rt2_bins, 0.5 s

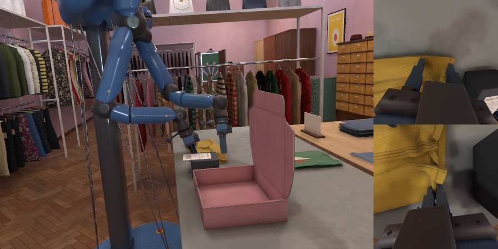R 309 -194 20, 31 0 -95, 0 -100 0, 8. L 440 -177 46, 0 -21 -98, -19 -96 21, 47. Base. Camera 203 -1455 430, 5 98 -19, 100 -7 -7

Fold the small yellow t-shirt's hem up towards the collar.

0 128 128 128 128 127 128 235 126 111 125 157 129 140 127 128 128 128
